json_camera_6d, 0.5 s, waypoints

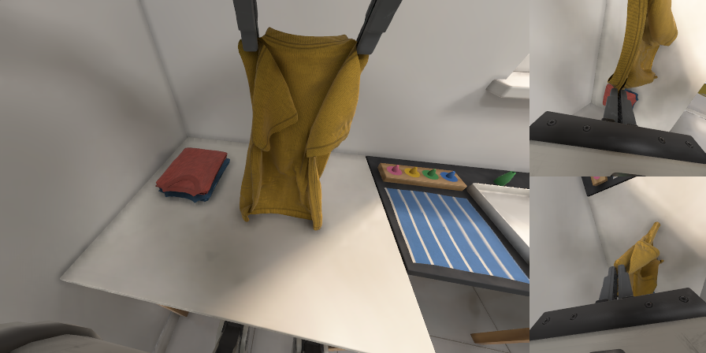R 135 -180 232, 4 37 93, -14 92 -36, 4. L -20 -196 249, 8 37 93, -14 92 -36, 3. Base. Camera 438, 0 -71 -70
{"right": {"position": [0.135, -0.180, 0.232], "rotation": [0.990, 0.117, -0.084, -0.140, 0.923, -0.358], "gripper": 0.004}, "left": {"position": [-0.020, -0.196, 0.249], "rotation": [0.987, 0.103, -0.125, -0.141, 0.923, -0.358], "gripper": 0.003}, "base": [0.000, 0.000, 0.000]}

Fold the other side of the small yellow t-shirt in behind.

{"right": {"position": [0.136, -0.198, 0.199], "rotation": [0.987, 0.127, -0.102, -0.153, 0.938, -0.313], "gripper": 0.006}, "left": {"position": [-0.019, -0.217, 0.217], "rotation": [0.984, 0.111, -0.136, -0.149, 0.938, -0.313], "gripper": 0.000}, "base": [0.000, 0.000, 0.000]}
